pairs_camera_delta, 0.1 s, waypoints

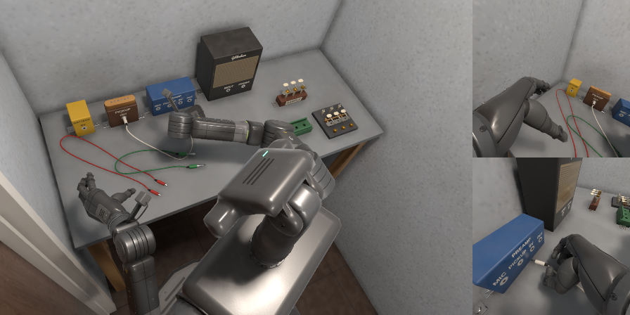R -185 -144 1240, -48 5 88, 77 -45 45, 9, tips 17 30 106, 18 64 108, 6 43 74, -10 40 66, -22 39 60. L -335 72 932, -10 -37 92, 91 34 24, 96, tips 15 12 123, 21 -106 124, 4 -106 125, -13 -107 122, -28 -104 102. Base. Camera 1854, 16 -51 -85

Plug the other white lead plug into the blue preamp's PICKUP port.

R: position x=+2 y=-1 z=+3 rotation rx=+0.0 ry=+0.2 rz=-0.3 grip=+1 thumb thumb_x=+0 thumb_y=+0 thumb_z=+0 index index_x=+0 index_y=+1 index_z=+0 middle middle_x=-1 middle_y=+1 middle_z=+0 ring ring_x=+0 ring_y=+0 ring_z=+0 little little_x=+1 little_y=+0 little_z=+0 | L: position x=-1 y=+0 z=+0 rotation rx=+0.0 ry=-0.1 rz=-0.6 | base forward=-1 left=+0 turn_left=+0.0
